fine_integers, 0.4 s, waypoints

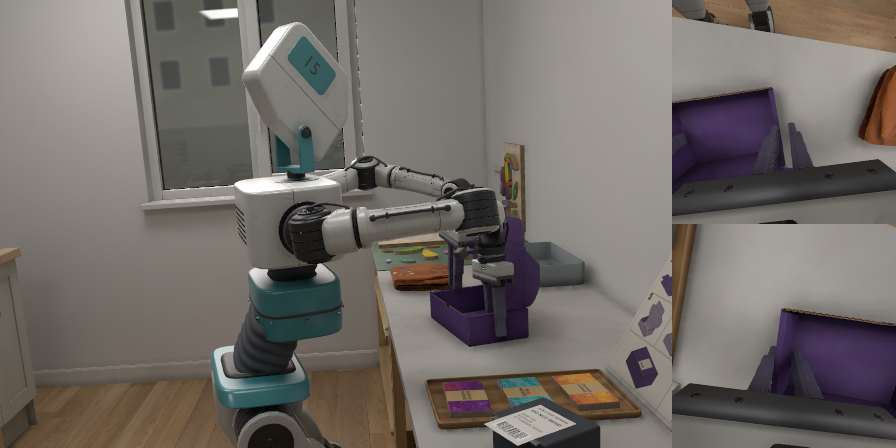R 504 -115 30, 0 -10 -100, 3 99 -10, 28. L 510 119 87, 0 12 -99, 3 99 12, 18. Base. Camera -211 -1413 559, 25 95 -17, 96 -26 -7
50365,-11470,3006,547,31345,-1523,2819,50983,11907,8673,443,31348,1887,1752,0,0,0

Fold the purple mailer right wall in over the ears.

50459,-12075,2754,518,31444,-148,1085,51083,11956,7553,444,31374,1936,1823,-4,3,1
